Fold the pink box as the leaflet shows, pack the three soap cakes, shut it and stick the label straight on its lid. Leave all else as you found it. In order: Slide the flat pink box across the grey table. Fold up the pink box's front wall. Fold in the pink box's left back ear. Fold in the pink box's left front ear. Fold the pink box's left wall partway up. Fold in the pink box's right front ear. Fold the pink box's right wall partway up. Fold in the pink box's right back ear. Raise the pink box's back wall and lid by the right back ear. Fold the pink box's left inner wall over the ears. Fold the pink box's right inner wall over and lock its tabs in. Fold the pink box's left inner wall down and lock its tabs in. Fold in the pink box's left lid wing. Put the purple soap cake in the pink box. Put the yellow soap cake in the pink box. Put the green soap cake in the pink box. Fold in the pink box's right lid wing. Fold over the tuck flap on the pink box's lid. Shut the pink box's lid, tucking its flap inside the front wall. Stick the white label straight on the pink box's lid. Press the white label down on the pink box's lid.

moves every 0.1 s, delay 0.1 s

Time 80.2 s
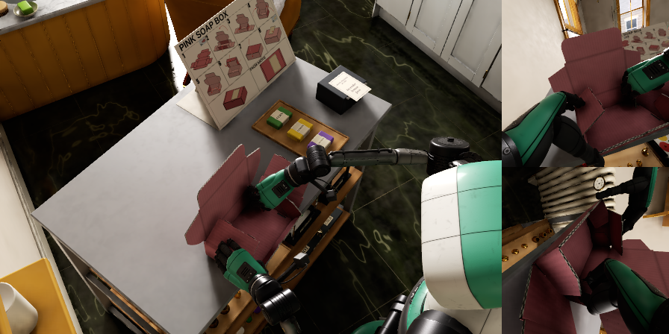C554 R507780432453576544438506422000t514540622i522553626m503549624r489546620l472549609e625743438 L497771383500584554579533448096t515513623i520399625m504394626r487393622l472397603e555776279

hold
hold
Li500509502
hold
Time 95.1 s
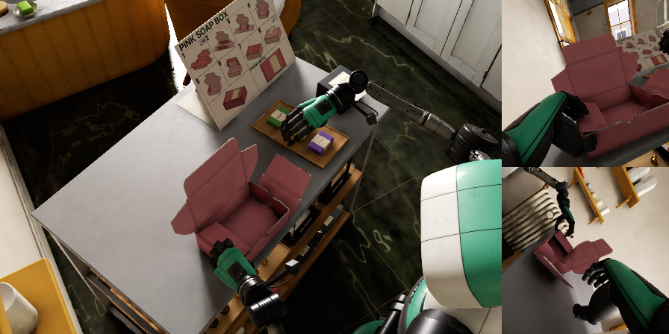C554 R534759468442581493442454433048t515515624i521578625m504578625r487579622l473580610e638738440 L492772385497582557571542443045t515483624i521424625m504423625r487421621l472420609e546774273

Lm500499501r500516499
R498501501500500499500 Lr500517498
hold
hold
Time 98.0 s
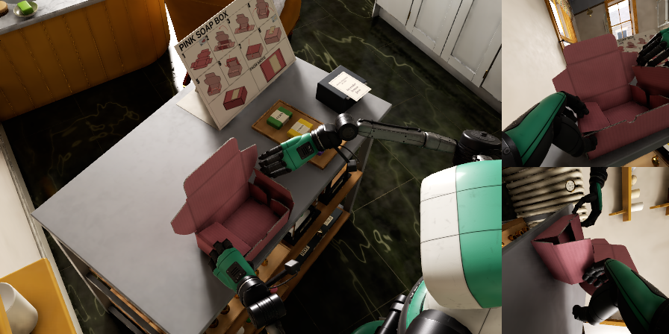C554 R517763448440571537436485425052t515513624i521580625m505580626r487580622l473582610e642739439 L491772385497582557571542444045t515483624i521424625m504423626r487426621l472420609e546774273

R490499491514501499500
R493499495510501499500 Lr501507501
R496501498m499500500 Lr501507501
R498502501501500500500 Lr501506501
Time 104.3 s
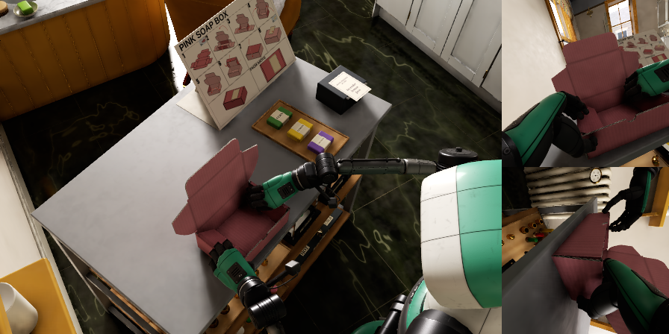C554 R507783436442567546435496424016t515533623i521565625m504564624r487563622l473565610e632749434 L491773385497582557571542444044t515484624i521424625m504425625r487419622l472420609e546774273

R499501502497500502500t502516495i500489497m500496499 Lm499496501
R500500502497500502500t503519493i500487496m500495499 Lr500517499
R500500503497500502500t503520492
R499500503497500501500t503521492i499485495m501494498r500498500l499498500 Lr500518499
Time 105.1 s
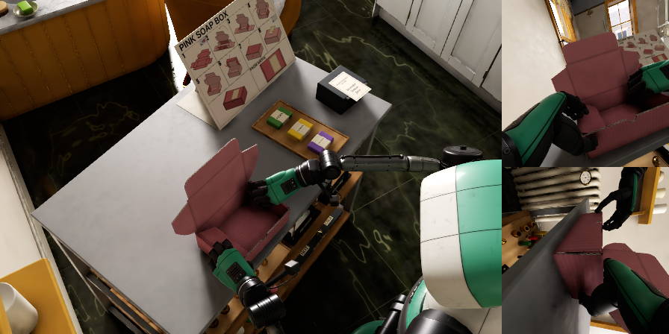C554 R508783437439568541435487425005t516538622i521557623m505559624r487561621l472562610e634748434 L491773385497582557571542444046t515484625i521424625m504422626r488420622l472420609e546774273

Rt504527487m500492497 Lr500520497
Rt504529486i499486495m500491497 Lm500501500
Rt505531484i500485494m500491496 Lr500521497
Rt505530485i500486494r500495498
Rt503523490i500490496m500493497r500496499 Lt499496499m500501499r500522496
Rt502515494i500494498m500495498r500497499l501497499
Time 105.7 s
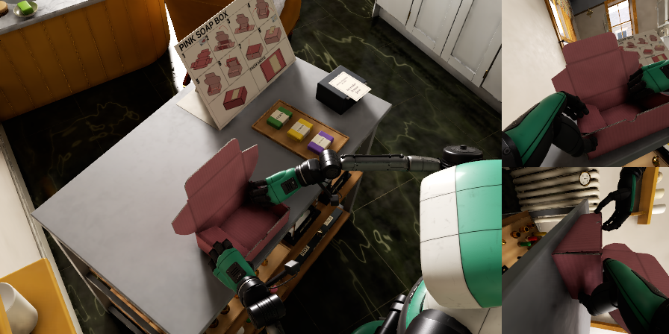C554 R508782437439568540436487424004t516538622i521556624m504558624r488560621l472561610e634748434 L491773385497582557571542444046t515484624i521424625m504422626r488420622l472420609e546774273

R499501501503500500500t502509497i500498499m500497499r500498499 Lt499496500
R499503501508500500500t501505499i500500501m500498499 Lm500502500r500523496
R499504501512501499500t501502500i500501500l501498500 Lt500495500
R499505500514501498500t500500501i500501500m500499499r500499500l501500500
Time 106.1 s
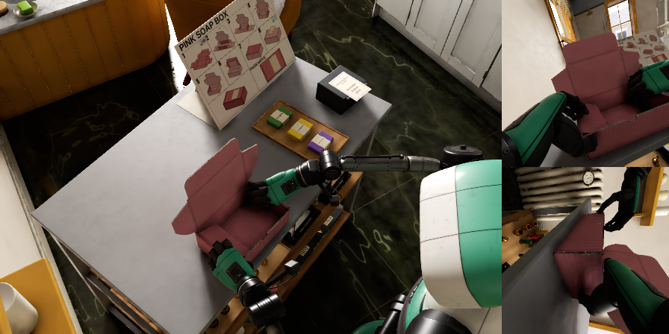C554 R508783437439566544436491424006t516538623i521558625m504559625r487560621l472560609e634748434 L491773385497582557571542444046t515484624i521424625m504422625r487421622l472420609e546774273

R499506500514501497500t499499501m500499500 Lr501524496
R499506501513500497500t499499500r500501500l499500500 Lt500494500r501524495
R500506501509500498500t499499500l499500500
Ri500499500m501500500 Lr501525495
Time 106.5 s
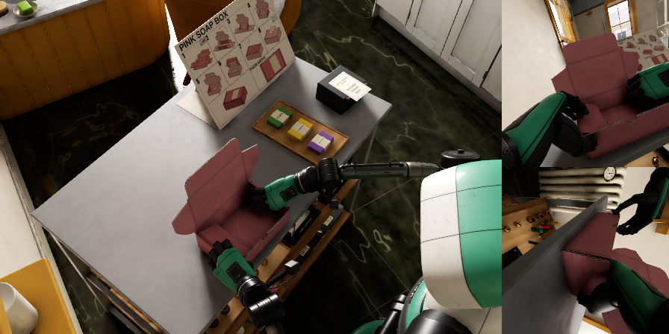C554 R508783437441558557436509424008t516536624i521560625m504559625r487559621l473560609e633750432 L491773385497582557571542444046t515484624i521424625m504423625r487421622l472420609e546774273

Rt499498500i500499500m500501500r500500501l500502500 Lm499502500
Rl500503500 Lr501526495
Ri500499500 Lr501526494
Lt500495499
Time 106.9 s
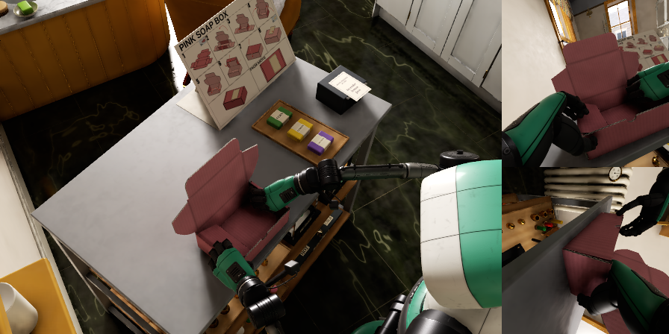C554 R508783437442557558436511424011t515535624i521561625m504560625r487560622l472562609e633750432 L491773385497582557571542444045t515483625i521424625m504423625r487421622l472420609e546774273

Lm499502500r501527494
R499502501500500500500
Ri500498500 Lm499502500
hold
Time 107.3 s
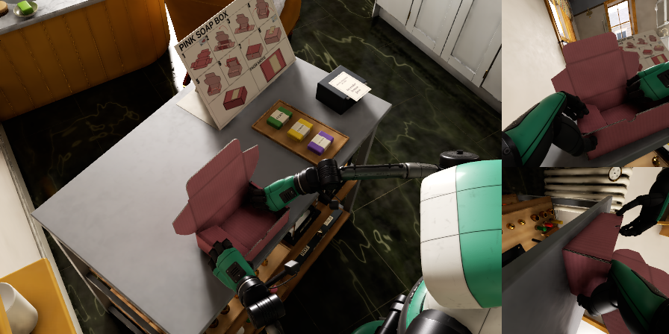C554 R508782437442558558436511424011t515534624i521561626m504560625r487560622l472562609e633750432 L491773385497582557571542443044t515483624i521424625m504423625r487421622l472420609e546774273

R499502501 Lr501527493
Rt500499501 Lr501528493
R499502502500500500500 Lt499495499
R499503502497500501500i500498499
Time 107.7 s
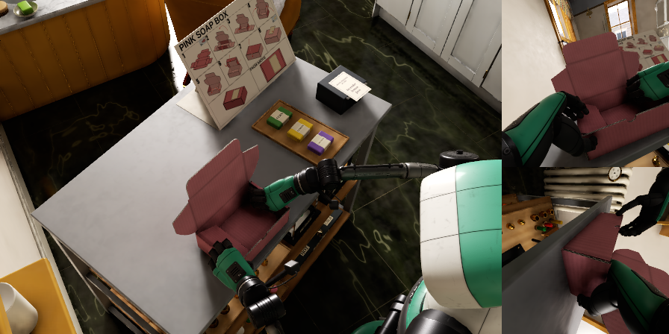C554 R508782437442557558435511424011t515534624i521560626m504560625r487560622l472562609e633750432 L491773385497582557571542443044t515483624i521424625m504424626r487423621l472420609e546774273

R499504502494500502500 Lr502524495
R500505501499500501500 Lr502522495
R500505501506500500500 Lr502522496
R499505501507499499500 Lr502521496
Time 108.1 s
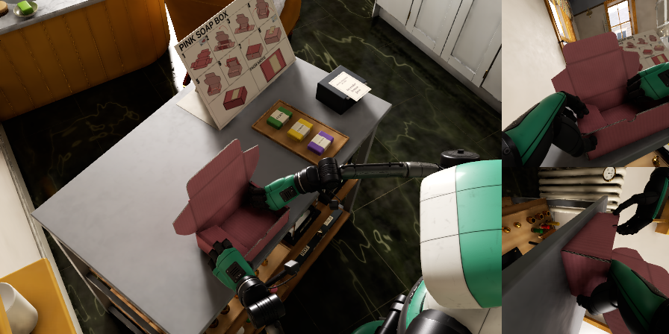C554 R508783437441558557435508424012t515533625i521560625m504560625r487560622l472562609e633750432 L491773385497582557571542443044t515482624i521424625m504423625r486426620l472420609e546774273

hold
Lt500496500m499502499r502520496
hold
R500506502 Lr503519497
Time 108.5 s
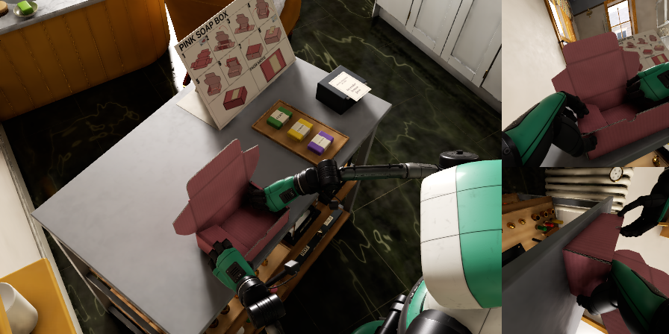C554 R508783437442556558436512424012t515533625i521560625m504560625r487560622l472562609e633750432 L491773385497582557571542443044t515482624i521424625m504423625r486426621l472420609e546774273

R500508502
R500511502 L503519502r502518497
R500513502 Lt499497500m498503500r502518497
R500515502i499499500 Lr502518497
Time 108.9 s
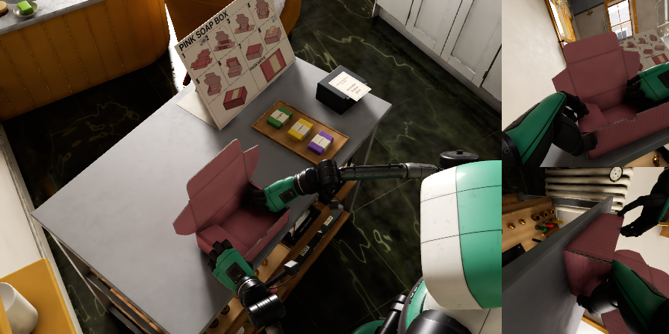C554 R508783437442557558436512424011t515533625i521559625m504560625r487560622l472562609e632750432 L491773385497582557571542444044t515482624i521424625m505422625r488425621l472420609e546774273

R500516502 Lm498504500r502517497
R500515503 Lt499498500
R500515504i500501500 Lm497505500r501516498
R500515504i501501500
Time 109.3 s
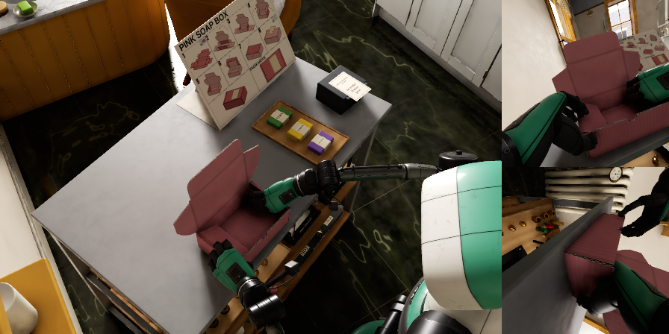C554 R508784436443558558436512424011t515533625i520559625m504560625r487560622l472562609e632750432 L491773385497582557571542444044t515482625i521424625m505422625r488426621l472420609e546774273

R500515504 Lt499499499r501514498
L501519503m498505499r501513498
hold
Rt501501499 Lr501512499
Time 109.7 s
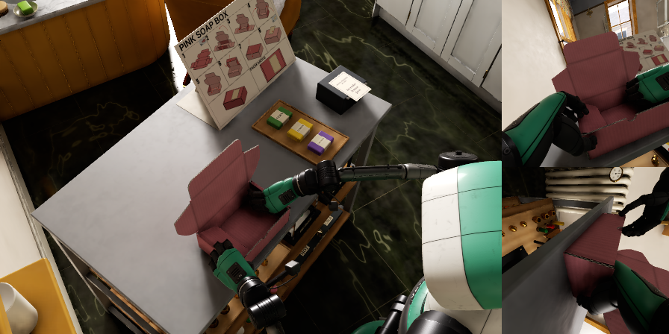C554 R508784436443559558436512424012t515533625i521560625m504560625r487560622l472562609e632750432 L491773385497582557571542444044t515482624i521424625m504423625r488427621l472420609e546774273

Rt501504499i500498500m500498500r500497500l500497500 Lm498505499r501511499
Rt500506499i500496500m500496500r500494500l500495500 Lr501510499
Rt500501500i500496500m500496500r500494500l500495500 Lt500499500m498506499
Ri500499500m500495500r500494499l501495500 Lr501509499
R500516504m500495501r500496499l501495500 Lr501508500
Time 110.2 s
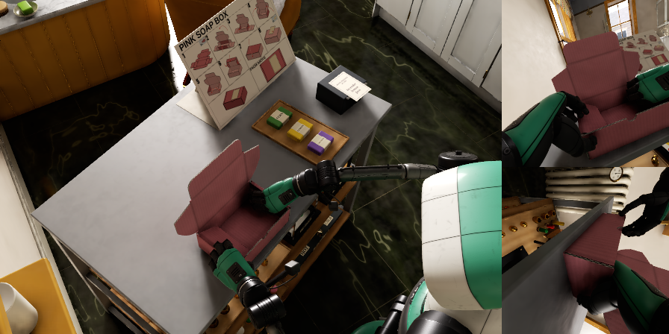C554 R508784436443559558436512424008t515534625i521558626m504557625r487555622l472558609e632750432 L491773385497582557571542444044t515482624i521424625m504423625r488426621l472420609e546774273

Rt500502500i500498500m501500500 Lt500500501
R500517504t501515495i499492497m501498498r501498499 Lr501507500
Rt503529488i499485494m501494496r501496498l500499500 Lr501506500
R500518504t505539480i498479490m500490495r501495498 Lm498507499
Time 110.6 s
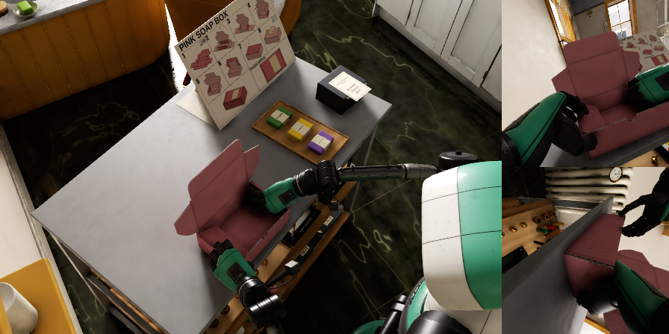C554 R508784436443559557436512424006t515535624i521556625m504555625r487553622l473553609e632750432 L491773385497582557571542444044t515482625i521424625m504422626r488426621l472420609e546774273

R500518504 Lt500500499r501505500
Rt505538480l500499500 Lm498508498r501505501
Lr501504501
hold
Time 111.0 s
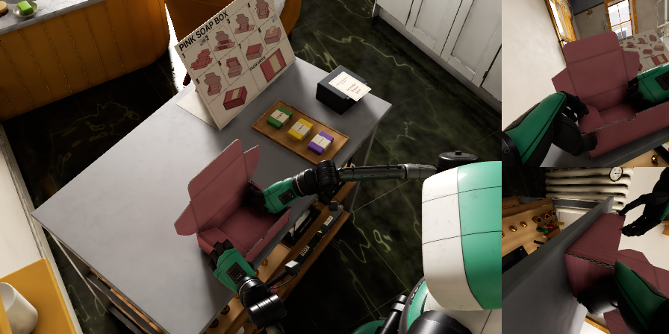C554 R507784436443559558436512424004t515536624i524555625m504554625r487552622l473553609e631751432 L491773385497582557571542444044t515482624i521424625m504422626r488425621l472420609e546774273

hold
R501517503503500502500 Lt500504500i500497500m497505498r500499502l500497500
R501514503502500501500 Lr500498502
R501511502501500500500 Li500497500m497504498r500497502
R502508501500500499500 L500517502r501497502
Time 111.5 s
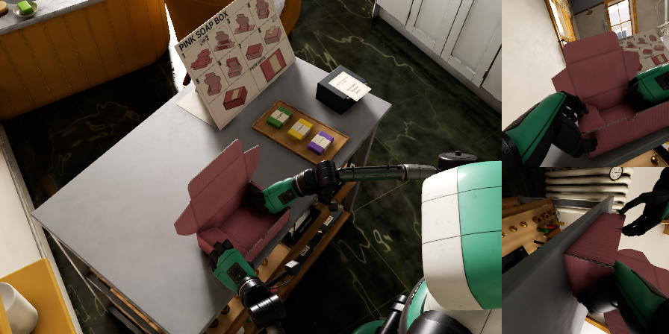C554 R508784436444560558435512425003t515536624i524555625m503554625r487552622l473552609e631751432 L492773385497582557571542444049t515485624i521421625m504422625r487424621l472418609e546774273

R502506501500500499500 L499512501r501496502
R501505501 L499507499497501496500r501496502
R501505501 L498501496497501498500r501495502
R501504501 L496495494496502499500m498505499
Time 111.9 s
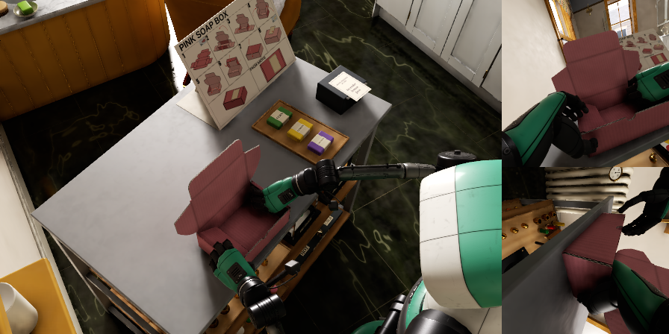C554 R508784436445560557435512425003t515536624i524555625m503554625r487552622l473552609e631751432 L492773384499583556572540443051t515486624i521420625m504421625r487423622l472418609e546774273

R501504501500500499500 L487490494491507501500r501495501
L478487495485513503500m499501500r500498499
L469486494480518505500m500497501r500500499
L466487492477520506500m501496501
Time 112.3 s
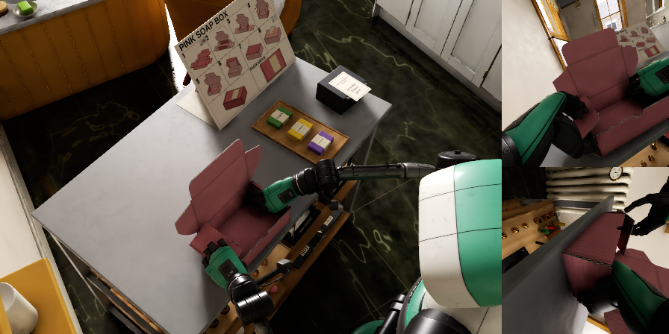C554 R508784437445561558435513425003t515536624i524555625m503554625r487552621l473552609e632750432 L485768381502591542561532428049t515486624i521420625m501425624r488418623l472418609e526766274

R501504500 L469487490477521509500r500502499
L476489487480521512500
R501504499500499500500 L488492481485521516500m502499500
R500504498 L499496476490521520500
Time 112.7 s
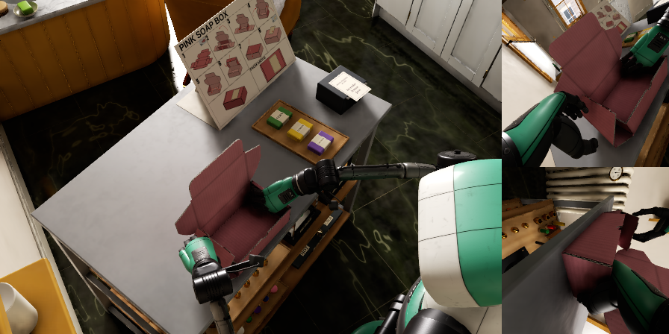C554 R508784437445560558435513425003t515536624i524555625m503554625r487552621l473552609e632750432 L474763376498599515536514408051t515486624i521420625m503421625r488420622l472418609e511755277

R500503497500498499500 L504498476493522523500
L502500479495523523500
R500503498 L494503488497524521500
R500503497500499500500 L486506499500526519500
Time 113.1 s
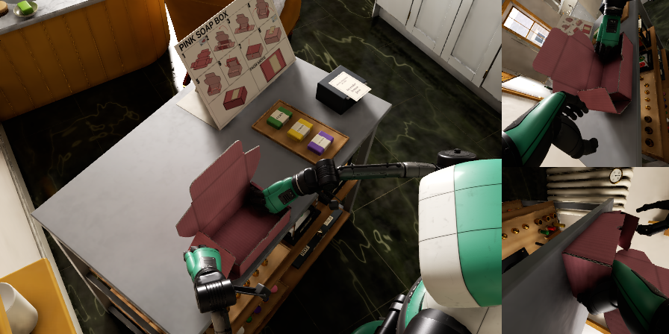C554 R508784436444560557437513424003t516536624i524555625m503554625r487552621l473552609e632750433 L473761365466593509496508400051t515486624i521420625m504420625r488420621l472418609e509748263

R500504497 L480508506501527518500
R500504497500499500500 L478509509502527518500
R500504497500498499500 L479509510503525518500
L482509509504522517500
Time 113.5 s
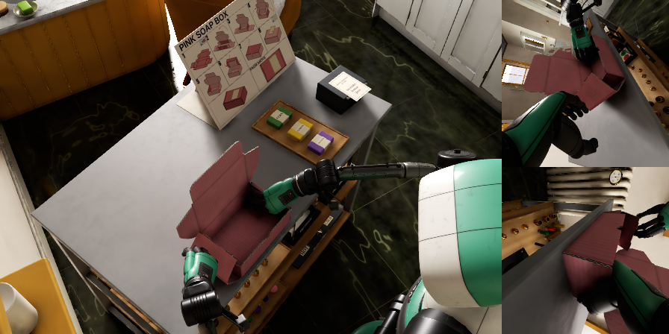C554 R508784435443560556438513423003t515536624i524555625m503554625r487552621l473552609e632750433 L464764369449581528456503410051t515486624i521420625m504420625r488420621l472418609e508746262

R500506498 L490510507505514515500
R500507498 L498510505506507512500e511510495
R501508499 L502509503506502509500e512510494
L502507502505500506500
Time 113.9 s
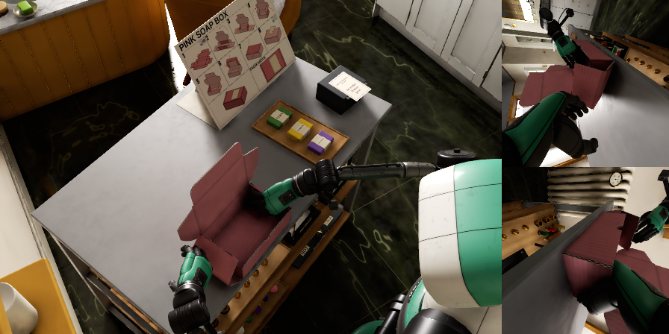C554 R507784435442560555439513422003t515536624i524555625m503554624r487552621l473552609e631750433 L460767372440567543441499419051t515486624i521420625m504420625r488420621l472418609e511749261

R501509499 L501505502502500503500
L500502501
hold
L500500500500500500500
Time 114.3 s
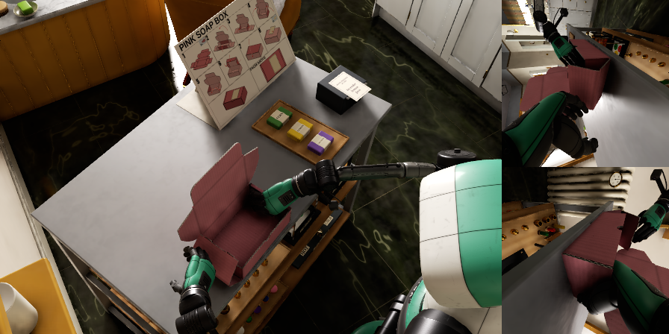C554 R507785435442560555439513422003t515536624i524555625m503554624r487552621l473552609e631750433 L460768372437563545441499419051t515486624i521420625m504420625r488420621l472418609e512750260

hold
R501510500
R501511500 L499501501
hold
R501512499
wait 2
R501513500
